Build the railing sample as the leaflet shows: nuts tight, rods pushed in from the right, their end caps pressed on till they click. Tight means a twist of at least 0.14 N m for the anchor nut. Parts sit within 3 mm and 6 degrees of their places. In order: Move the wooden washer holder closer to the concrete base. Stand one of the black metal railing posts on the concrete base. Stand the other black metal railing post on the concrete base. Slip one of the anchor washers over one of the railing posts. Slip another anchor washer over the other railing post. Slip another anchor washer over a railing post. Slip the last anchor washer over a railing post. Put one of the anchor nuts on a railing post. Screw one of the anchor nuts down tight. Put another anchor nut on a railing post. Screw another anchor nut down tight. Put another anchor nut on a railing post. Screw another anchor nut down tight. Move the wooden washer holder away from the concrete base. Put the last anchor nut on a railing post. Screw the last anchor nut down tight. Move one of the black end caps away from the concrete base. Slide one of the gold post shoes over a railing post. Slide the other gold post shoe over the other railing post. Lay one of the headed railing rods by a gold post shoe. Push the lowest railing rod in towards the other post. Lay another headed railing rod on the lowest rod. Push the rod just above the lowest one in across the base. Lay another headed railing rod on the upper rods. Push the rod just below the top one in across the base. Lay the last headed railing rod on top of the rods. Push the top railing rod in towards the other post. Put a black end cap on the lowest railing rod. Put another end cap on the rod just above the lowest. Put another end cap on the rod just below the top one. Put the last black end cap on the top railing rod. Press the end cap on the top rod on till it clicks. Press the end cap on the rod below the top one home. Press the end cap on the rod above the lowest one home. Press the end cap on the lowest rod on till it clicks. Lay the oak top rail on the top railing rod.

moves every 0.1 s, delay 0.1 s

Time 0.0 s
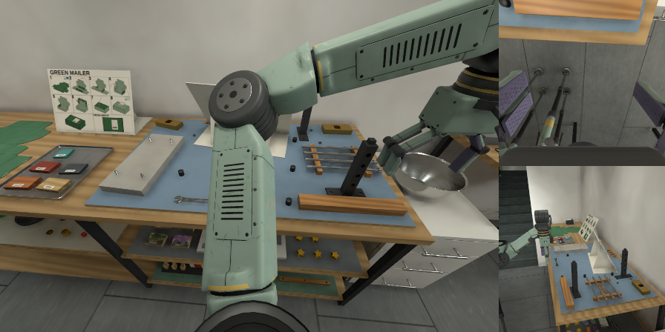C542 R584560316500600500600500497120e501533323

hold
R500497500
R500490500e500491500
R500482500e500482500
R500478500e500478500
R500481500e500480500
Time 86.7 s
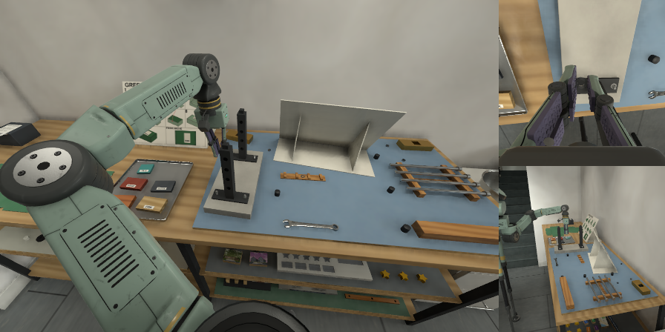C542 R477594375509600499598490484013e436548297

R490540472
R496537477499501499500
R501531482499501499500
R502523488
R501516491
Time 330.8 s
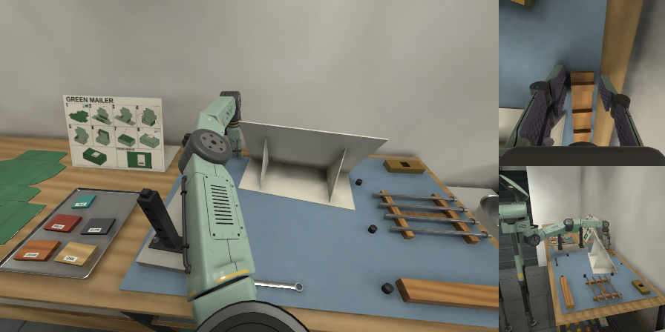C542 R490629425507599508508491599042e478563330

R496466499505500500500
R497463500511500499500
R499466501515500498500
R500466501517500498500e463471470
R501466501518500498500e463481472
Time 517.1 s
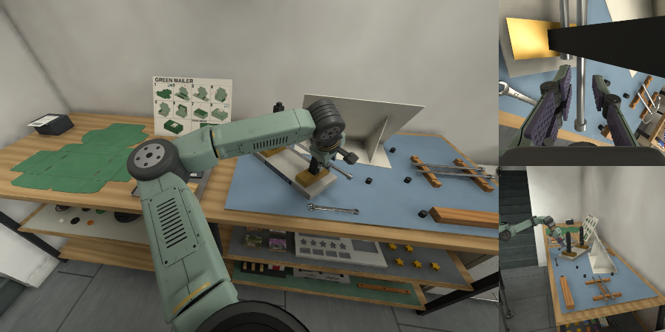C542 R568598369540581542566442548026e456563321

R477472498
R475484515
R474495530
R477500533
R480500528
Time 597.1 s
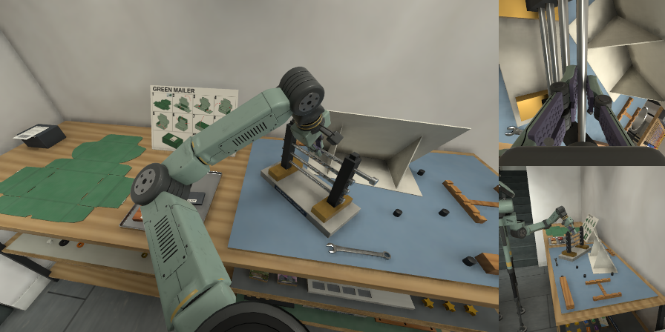C542 R554582367543582539567443547010e453579321

R506500490
R508500489
R506501492
hold
R501501499
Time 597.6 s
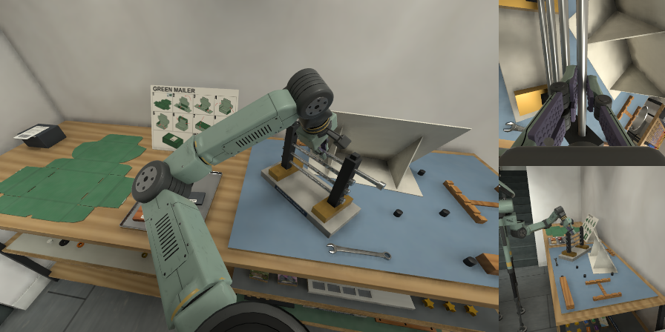C542 R557582363542582540567442547010e454577321

hold
hold
R500501500500500501500
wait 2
R498500503
R495499506501500501500
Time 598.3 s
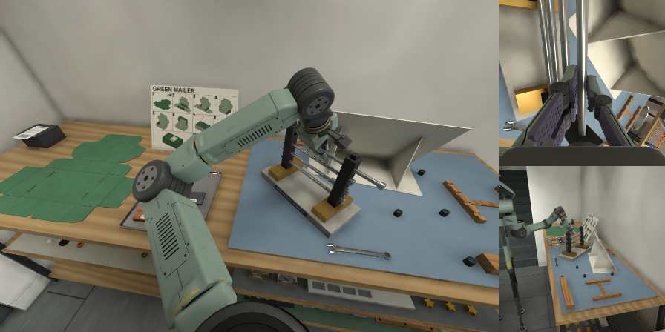C542 R557582363542582539567443547010e455577321

R493499507
R493499507501500501500
R494499507
R495499505
R497499503
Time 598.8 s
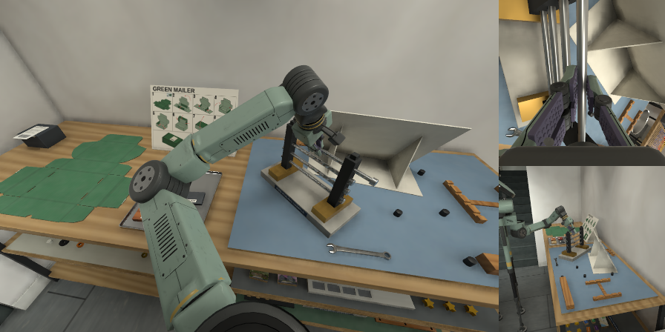C542 R554582366540582541568443547010e453576321

R497500502
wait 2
R500500499500501500500
hold
R499500500
R496500505
R492500511
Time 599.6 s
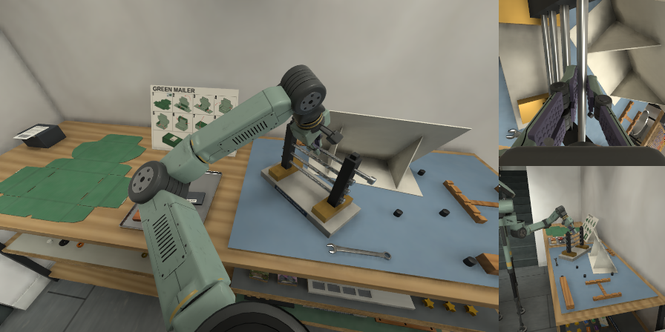C542 R553582367540582541568443547010e453577320

R489501516e498507499
R488501517
R490501513
R493501509
R496501505
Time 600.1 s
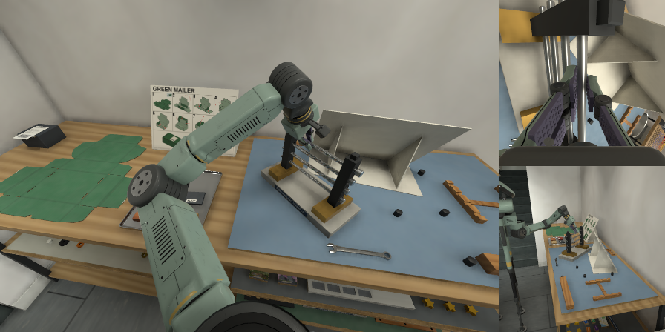C542 R548582375540582541568443547010e452579320

hold
R499501501
hold
hold
R500501501500501500515
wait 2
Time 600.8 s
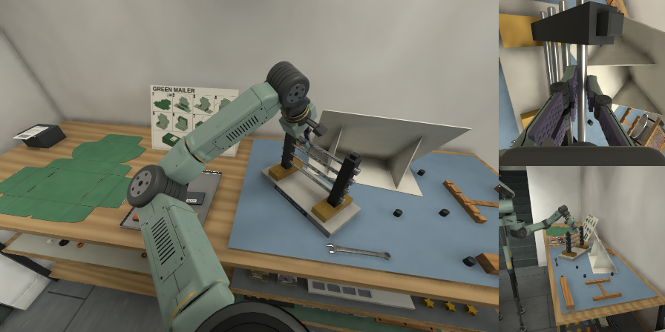C542 R547582376540582541568443547012e452579320

hold
hold
R500500500
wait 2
R497494497
R494487494
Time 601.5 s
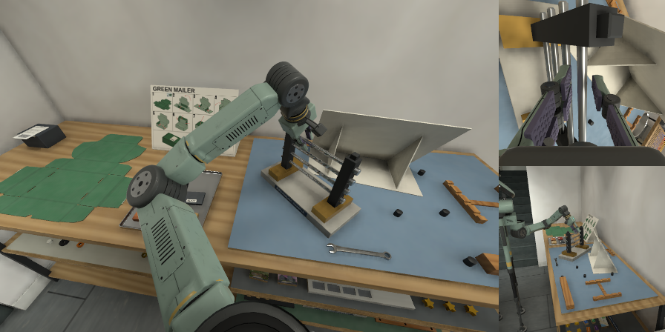C542 R547582376541582541568443546026e452579319

R491478491
R490470490
R494470493
R498474498
R500481500
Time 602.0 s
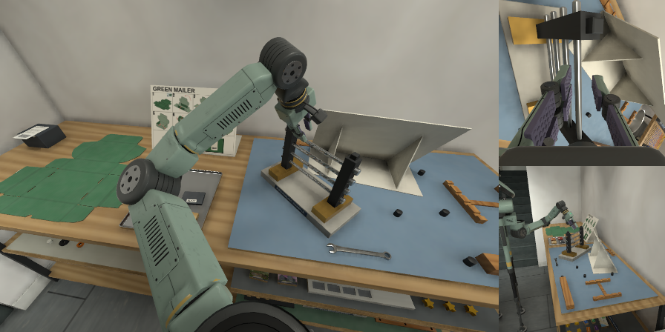C542 R543569372541582541568443546026e450572318

R500489500
R500494500
hold
hold
hold
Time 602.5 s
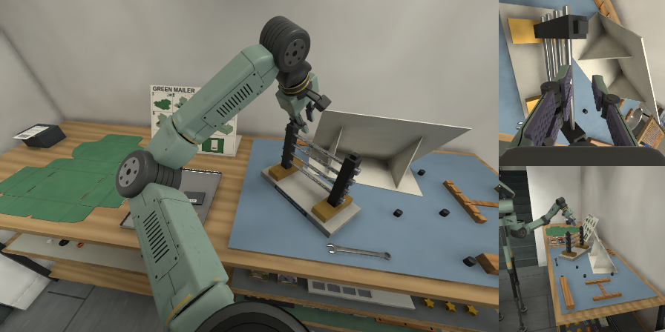C542 R543563372541582541568443546026e451567318

B503497500
B510490500
B520481500
B529473500
B534469501
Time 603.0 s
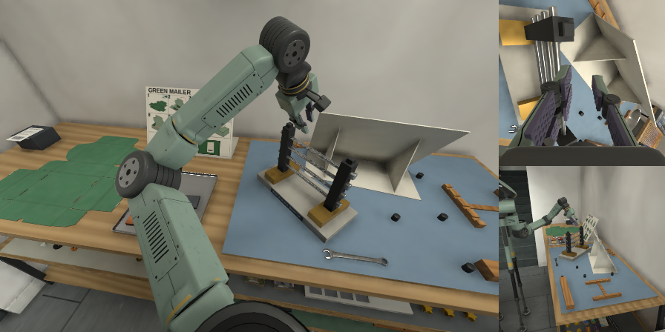C542 R543563372541582541568443546026e450568317

B532470501
B527475501
B518484500
B506494500
hold
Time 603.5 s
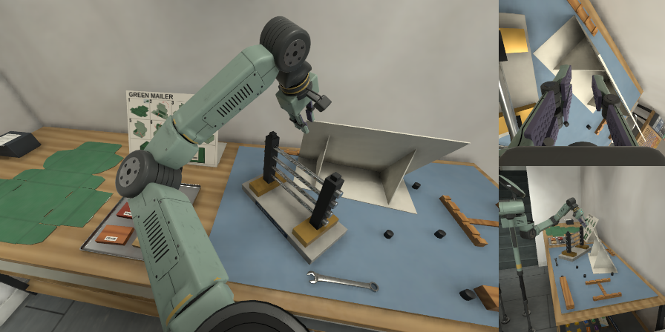C542 R543564372541582540568443546026e451567318

hold
hold
hold
hold
R501500499500499500506
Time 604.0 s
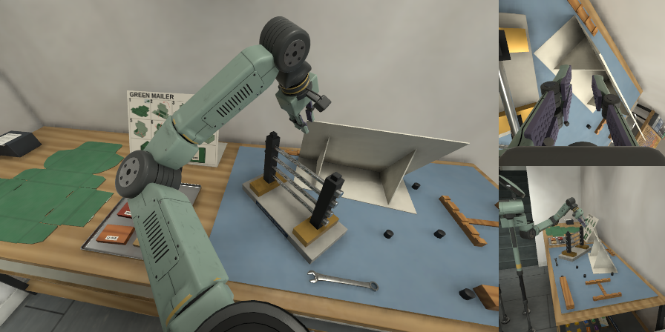C542 R543564372541582541568443546026e451568318

R507502497499496499500
R514505493499492498500
R521507488498488496500
R527509485497484495500
R530511484497482495500
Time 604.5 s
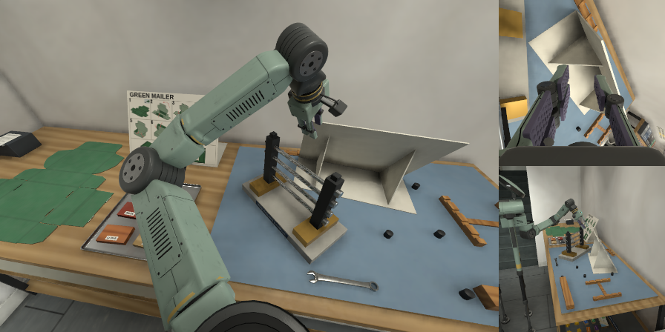C542 R550566368538581544558442557032e453566320

R529511484498482495500
R528510484498483494500
R528510484498483493500e523495511
R528511484498483493500e525494511
R528511484498483493500e527491510
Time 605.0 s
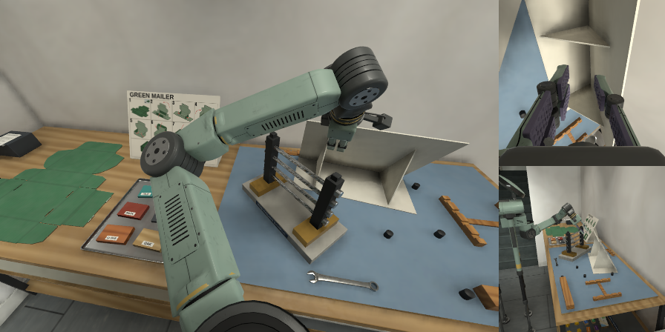C542 R566572359531579552529440574032e464561324

R528511484499483493500e528490509
R528511484499483493500e531492509
R528512484499483493500
R528512484500483492500
R527511485500483492500
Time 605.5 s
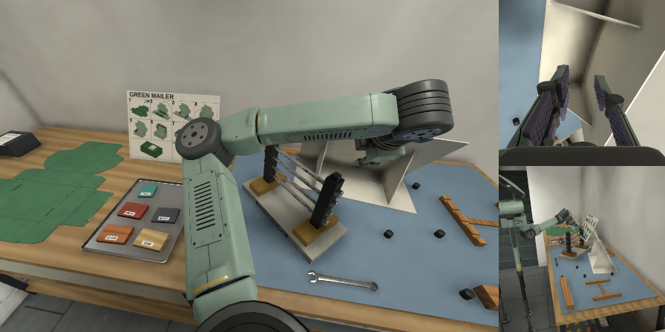C542 R581578350523577560496440580032e480556330

R528512484500483491500e536488503
R528512484500484491500e535482499
R528512484501484491500e538487499
R527512485501484491500
R527514485501484491500
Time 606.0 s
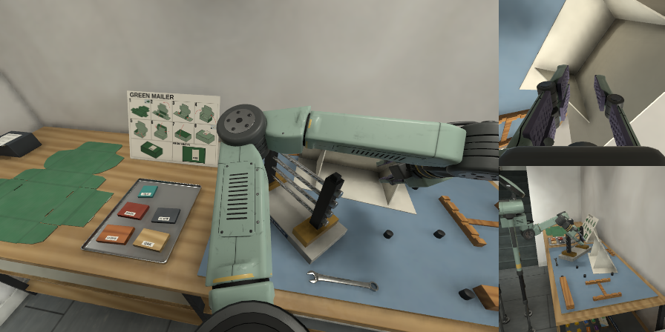C542 R597585342515573567461442572032e501550331

R527514484501484491500
R527514484502484490500e540498494
R527514484502485490500e540492489
R527514485502485490500e540498489
R527515484503485490500e541502488
